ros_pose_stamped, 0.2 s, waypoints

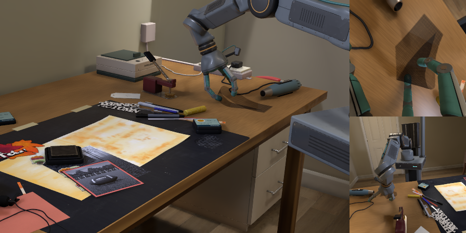R 649 33 28, -34 -29 -89, -65 76 0, 97, tips 0 -111 126, 28 16 147, -23 13 147. Camera -719 1097 525, 80 -51 -32, -52 -85 5
pose: {position: {x: 0.6486, y: 0.0327, z: 0.0281}, orientation: {x: 0.338, y: -0.912, z: 0.081, w: 0.217}}
gripper: {position: 0.0970}
thumb: {thumb_x: 0.0000, thumb_y: -0.1113, thumb_z: 0.1263}
index: {index_x: 0.0275, index_y: 0.0159, index_z: 0.1468}
middle: {middle_x: -0.0229, middle_y: 0.0131, middle_z: 0.1470}

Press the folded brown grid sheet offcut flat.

pose: {position: {x: 0.6496, y: 0.0345, z: 0.0236}, orientation: {x: 0.345, y: -0.928, z: 0.049, w: 0.134}}
thumb: {thumb_x: 0.0000, thumb_y: -0.1114, thumb_z: 0.1261}
index: {index_x: 0.0276, index_y: 0.0160, index_z: 0.1468}
middle: {middle_x: -0.0232, middle_y: 0.0132, middle_z: 0.1471}
